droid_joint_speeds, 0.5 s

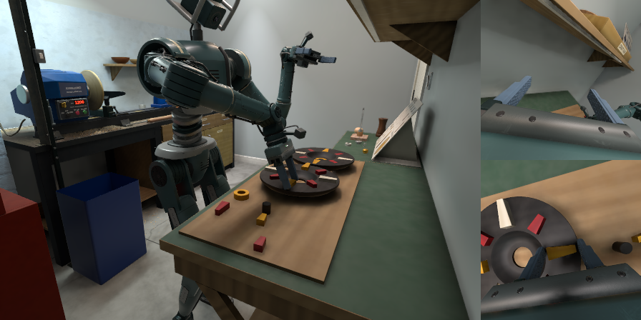R joints 83 41 -107 115 -128 69 85, 459 -146 916, 39 -1 -92, -1 -100 0, 62. L joints 35 17 15 138 -120 88 12, 444 185 1288, 78 -62 -7, -59 -77 22, 110. Torso joints 461. Base. Camera 680 -896 1228, -44 84 -31, 88 47 1

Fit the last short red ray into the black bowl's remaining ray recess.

[0.07, 0.03, 0.04, 0.04, 0.11, 0.06, -0.06, 0.46, 0.00, 0.00, 0.00, 0.00, 0.00, 0.00, 0.00, 0.00, 0.000, 0.000, 0.000, 0.000]
